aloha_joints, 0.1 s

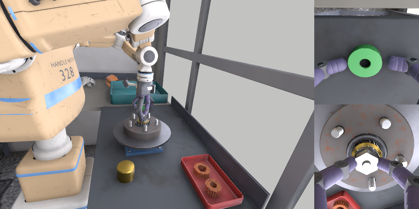R joints 112 -11 -107 86 -70 21 128, 344 -1 135, 0 0 -100, 50 86 0, 23, tips 0 -20 145, 0 20 146. L joints 97 41 -124 91 -59 4 -37, 405 351 0, 0 0 -100, 100 6 0, 49, tips 0 33 131, 0 -33 131. Torso joints 487. Base. Camera 238 -574 427, 25 89 -38, 97 -24 8
[1.691, 0.714, -2.170, 1.582, -1.034, 0.066, -0.644, 0.39, 0.000, 0.033, 0.131, 0.000, -0.033, 0.131, 1.949, -0.192, -1.868, 1.508, -1.226, 0.367, 2.241, 0.18, 0.000, -0.020, 0.145, 0.000, 0.020, 0.146, 0.487, 0.000, 0.000, 0.000]

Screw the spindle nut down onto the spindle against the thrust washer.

[1.687, 0.716, -2.171, 1.585, -1.028, 0.058, -0.643, 0.41, 0.000, 0.033, 0.131, 0.000, -0.034, 0.133, 1.920, -0.187, -1.830, 1.495, -1.273, 0.342, 2.727, 0.06, 0.000, 0.009, 0.129, 0.000, -0.023, 0.119, 0.487, 0.000, 0.000, 0.000]
